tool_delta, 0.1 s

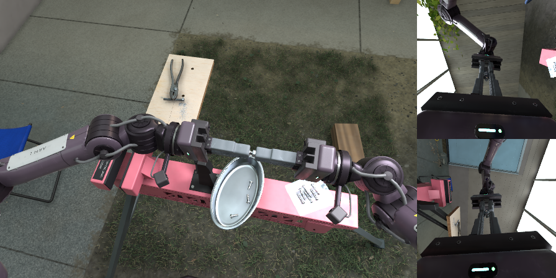R 72 509 249, -97 0 23, -5 -98 -21, 12. L 38 509 257, 97 0 -23, 4 98 18, 12. Camera 878, -5 87 49, 100 6 0

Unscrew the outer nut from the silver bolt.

R500500500500500499488 L500500501500500499513
